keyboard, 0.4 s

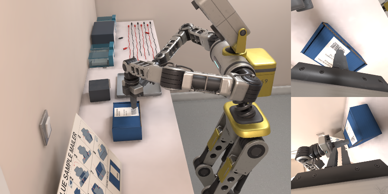R -53 783 1410, -50 21 -84, 11 98 18, 12. L -89 837 1305, 0 100 0, 56 0 -83, 0. Base. Camera 1823, -2 52 85, 100 4 0

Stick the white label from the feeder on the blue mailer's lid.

R> a7 r22 w24 i3 l1 z44 L> d6 r24 s33 z38
